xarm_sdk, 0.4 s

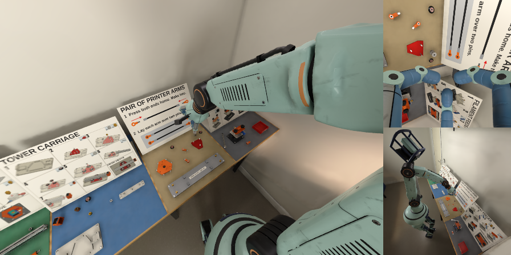R 451 142 277, 49 13 -86, 87 -4 49, 24, tips 0 -20 133, 17 10 133, -17 10 133. Base. Head -8 50. Camera 47 199 696, 64 -9 -77, -14 -99 0
arm.set_servo_cartesian([451.2, 142.3, 277.0, 150.4, -7.9, 91.9])
arm.set_gripper_position(143)
arm.move_thumb(0.0, -19.7, 132.7)
arm.move_index(17.3, 10.0, 132.7)
arm.move_middle(-17.4, 10.0, 132.6)
base.move(0.0, 0.0, 0.0)
head.move(-7.9, 50.0)

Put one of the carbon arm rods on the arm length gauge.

arm.set_servo_cartesian([451.1, 142.3, 277.2, 150.4, -7.9, 91.9])
arm.move_thumb(0.0, -19.5, 132.8)
arm.move_index(16.7, 9.5, 132.2)
arm.move_middle(-17.7, 10.0, 132.8)
base.move(48.4, -66.6, 5.5)
head.move(-7.7, 50.0)
